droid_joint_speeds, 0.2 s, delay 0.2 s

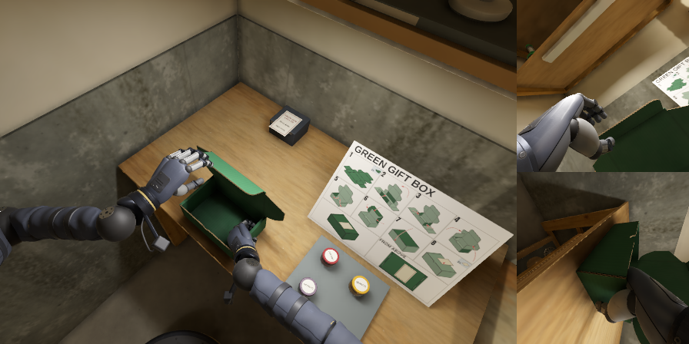R joints 58 39 -94 107 10 -46 11, 539 -84 876, 62 -25 -75, 30 95 -8, 4, tips 13 38 123, 20 57 124, 3 57 125, -12 57 121, -27 59 109. L joints 42 39 -59 129 -18 -60 67, 554 56 1132, 75 -24 -61, -59 19 -79, 37, tips 15 -21 124, 21 -73 126, 4 -73 125, -13 -73 122, -27 -75 109. Torso joints 772. Base. Camera 242 -206 1714, 53 20 -83, 40 -92 3

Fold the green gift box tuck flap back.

[-0.08, 0.12, 0.11, 0.06, -0.14, 0.26, 0.12, 1.00, -0.004, -0.091, 0.044, 0.000, 0.042, 0.019, -0.008, 0.037, 0.021, 0.000, 0.000, 0.000, 0.000, 0.000, 0.000, 0.03, 0.16, 0.03, 0.04, 0.21, 0.03, 0.04, 0.58, -0.001, 0.006, 0.000, 0.000, -0.007, 0.000, 0.000, -0.007, 0.000, 0.000, -0.007, 0.000, 0.000, -0.007, 0.000, 0.000, 0.000, 0.000, 0.00]
